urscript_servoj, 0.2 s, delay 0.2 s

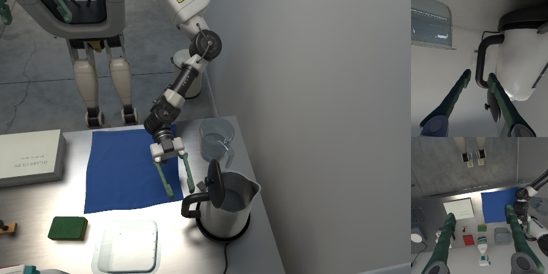R joints 169 -1 -114 92 -60 58 -173, 433 9 1358, 0 0 -100, 0 100 0, 124. L joints 68 32 -80 78 48 -40 52, 816 316 1054, 98 18 -5, -18 98 1, 44. Torso joints 525. Camera 1098 284 1746, -54 16 -82, 18 98 7
servoj([2.9535, -0.0226, -1.9873, 1.6140, -1.0494, 1.0100, -3.0182]) # right
rq_move(0) # right
servoj([1.1949, 0.5662, -1.4027, 1.3540, 0.8313, -0.7049, 0.9046]) # left
rq_move(165) # left
set_torso([0.525])

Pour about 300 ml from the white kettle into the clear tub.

servoj([2.9504, -0.0222, -1.9871, 1.6156, -1.0484, 1.0078, -3.0166]) # right
servoj([1.2302, 0.5302, -1.3786, 1.2196, 0.7083, -0.6388, 1.0089]) # left
